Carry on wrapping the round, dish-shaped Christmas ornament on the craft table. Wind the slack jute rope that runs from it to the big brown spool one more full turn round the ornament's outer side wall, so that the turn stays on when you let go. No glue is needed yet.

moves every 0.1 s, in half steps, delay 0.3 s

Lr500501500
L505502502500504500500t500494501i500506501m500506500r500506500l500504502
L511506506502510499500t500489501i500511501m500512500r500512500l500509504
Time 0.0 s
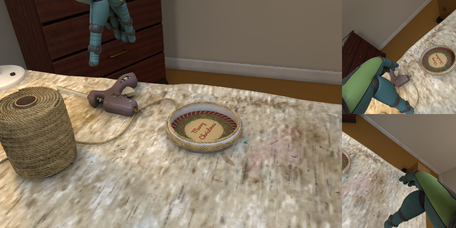C534 R567566359500600500543499590096t515488623i521606624m504606625r487607622l472604602e576539255 L467559390499600500458499409096t515512623i521394624m504394625r487393622l472396602e384547342

L526516513501522497500t500488501i500512501m500512500r500512500
L540526519499536498500t500487500i500512500m500512500r500512500l500504502
L551542525500550500500t500488500i500511500m500512500r500512500l501506503
L559562528502562499500t500488500i500511500m500512500r500512500l501510503
L556580527502570499500t500488500i500511500m500512500r500512500l500514502
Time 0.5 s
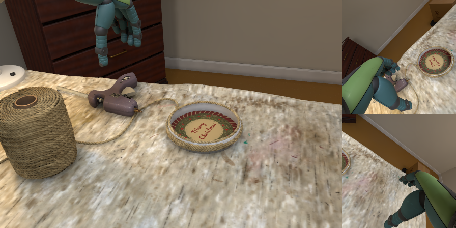C534 R567566359500600500543499590096t515488623i521606624m504606625r487607622l472604602e576539255 L472562392500600500444500417075t515498624i521408626m504407625r488407622l472404606e386547342

L548590524502572499500t500496500i500501500m500501500r500505500l500509501
L540596521502574499500t501485498i500507499m500503499r500504500l500507500
L532600516502574499500t500499500i500504500m500504500r500502500l500502500
L524590513501566497500t500498500i500503500m500502500l500503500
L515576509502554499500t500488498i500508499m500506499
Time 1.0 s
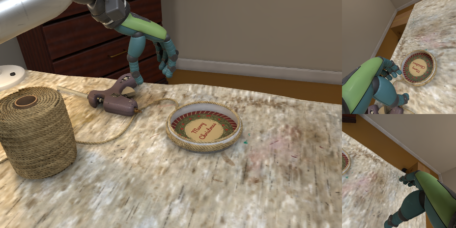C534 R567566359500600500543499590096t515488623i521606624m504606625r487607622l472604602e576539255 L486584399499600500405499468048t515483624i521420625m504419625r488421622l473419609e395546345

L509554505502538499500t500501500i500500499m500501500
L503536503500526500500i500499500
L501518502500514500500
L500506500
hold
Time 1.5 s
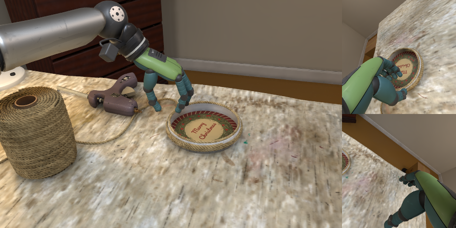C534 R567566359500600500543499590096t515488623i521606624m504606625r487607622l472604602e576539255 L490602401500600499401500512038t515478624i521426625m504424625r488423622l473422609e410544347

hold
L500502500r500501500
L500510500t500496500i500505500m500505500r500505500l500504500
L499522498r500505500
L499532498t500496500i500505500m500505500r500505500l500504500
L499538498t500497500i500505500m500505500r500505500l500505500
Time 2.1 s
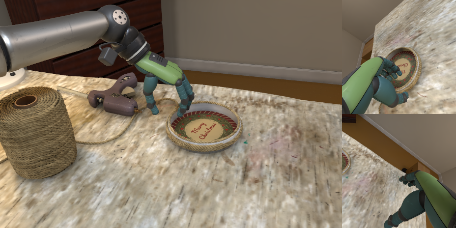C534 R567566359500600500543499590096t515488623i521606624m504606625r487607622l472604602e576539255 L490603401500600500401500514042t515482624i521425625m504424625r488424622l473422609e412544346

L500532500t500497500i500504500m500505500r500505500
L498522501t500497500i500505500m500505500r500505500l500505500
L500510500t499496500i500505500m500505500r500505500l500505500
Li500505500m500505500r500505500l500505500
Lt500496500i500505500m500505500r500505500l500505500
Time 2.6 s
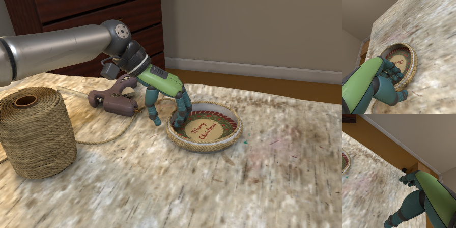C534 R567566359500600500543500590096t515488623i521606624m504606625r487607622l472604602e576539255 L490611401500600499401500514028t516476624i521433625m504433625r488432622l473429609e415546345

Lt500496500i500505500m500505500r500505500l500505500
Lt500496500i500505500m500505500r500505500l500505500
Lt500496500i500505500m500505500r500505500l500505500
Lt500496500i500505500m500505500r500505500l500506500
Lt500496500i500505500m500505500r500505500l500506500
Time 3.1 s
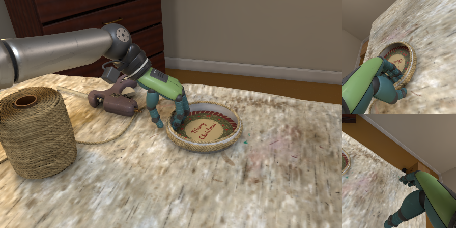C534 R567566359500600500543499590096t515488623i521606624m504606625r487607622l472604602e576539255 L490612401500600500401500514015t515471624i521441625m504441625r488440622l472437609e415546345

Lt500501500i500501500m500505500r500505500l500503500
L500502500t500494498i500503498m500500499r500505500
L499502498500496500500t501487496i500505497m500500498r500502499l501502499
L500502491500488500500t501483494i499507497m500500498r500502499
L501502482500478500500t501484495m500502499r500503499l500501500
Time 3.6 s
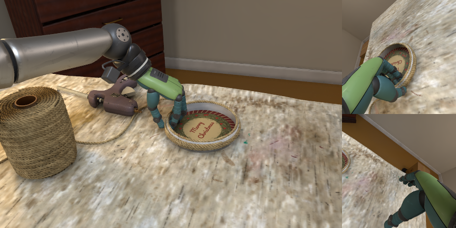C534 R567566359500600500543499590096t515488623i521606624m504606625r487607622l472604602e576539255 L490612401500600500401500514008t515470625i521445626m504448626r487447622l472444610e415546345

L502502475500468500500t500486496r501502499
L500504462500456500500i500509497r501503499
L502504451500448500500l500501500
L506504440498440501500
L509506434497434499500
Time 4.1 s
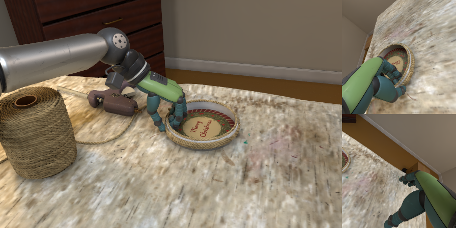C534 R567566359500600500543500590096t515488623i521606624m504606625r487607622l472604602e576539255 L490612396500600500400500494006t516467624i520444625m504447624r487447622l472445609e404552340

L513506432499430498500
L515504436500428500500
L516504440498428501500
L519504445498430501500
L522504452498430501500e561532441
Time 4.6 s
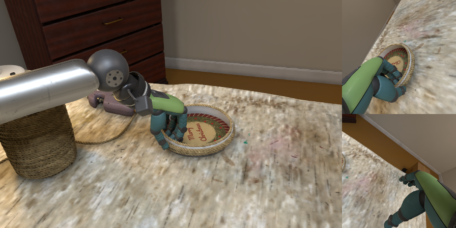C534 R567566359500600500543500590096t515488623i521606624m504606625r487607622l472604602e576539255 L492612380500600500421500439006t515467624i521445625m504447624r488448622l472446609e398565325

L526504460500430500500e566518461
L530504469501430502500e580510463
L531504477499432503500e593504462
L535504484498434501500e591490483
L532504494498440501500e577476513
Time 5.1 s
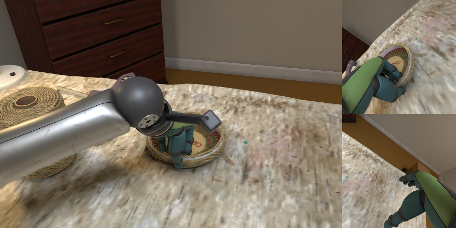C534 R567566359500600500543500590096t515488623i521606624m504606625r487607622l472604602e576539255 L498612368501600500474501403006t515467624i521445625m504447624r488448622l473446609e414572311

L528504503498450501500e563470528
L522504505498462501500e552470527
L516504506498474501500e537478518
L511504504498484501500e524484513
hold
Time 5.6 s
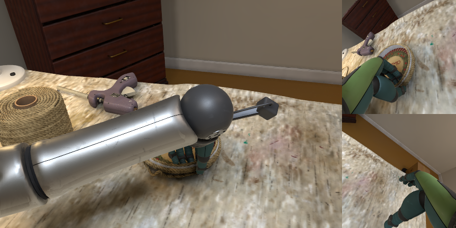C534 R567566359500600500543499590096t515488623i521606624m504606625r487607622l472604602e576539255 L506612366501600500528500404006t515467624i521445625m504447624r488448622l473446609e433567313

hold
L500504500501500502500
hold
hold
hold
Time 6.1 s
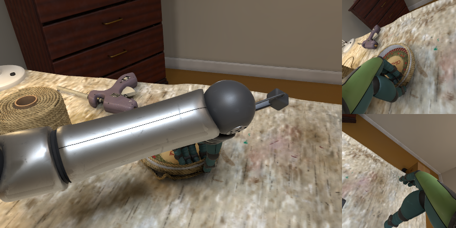C534 R567566359500600500543499590096t515488623i521606624m504606625r487607622l472604602e576539255 L507612367501600500537500407006t515467624i521445625m504447624r488448622l473446609e436565314

L500500500500500500500
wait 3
Lt499488497i499507498l500501500
L500502500t500495499i500503499m500501500r500501499
L500504500t500501500i500499500m500499500r500499500l500499500e498496510
Ll500498500
Lt500502500i500498500m500498500r500498500
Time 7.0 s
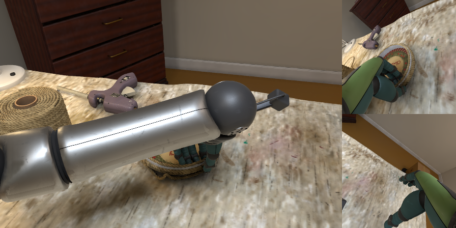C534 R567566359500600500543499590096t515488623i521606624m504606625r487607622l472604602e576539255 L507612367500600501538501407006t515467624i521445626m504447624r488448622l473446609e436565314

Lt500502500i500498500m500497500r500497500l500498500
Lt500504500i500495500m500494500r500495500l500497500
Lt500509500i500488500m500487501r500487500l500488500
Lt500513500i500484500m500484501r500482500l499482500
Li500487500m500486501r500487499l500486500
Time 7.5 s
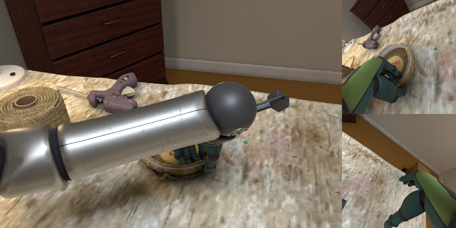C534 R567566359500600500543499590096t515488623i521606624m504606625r487607622l472604602e576539255 L507613367500600501538501407012t515470625i521442626m504445624r488445622l473443609e436564316

Lt500504500m500491500r500490499l500490500
Li500497500r500495500l500494500
Lm500498500
hold
hold
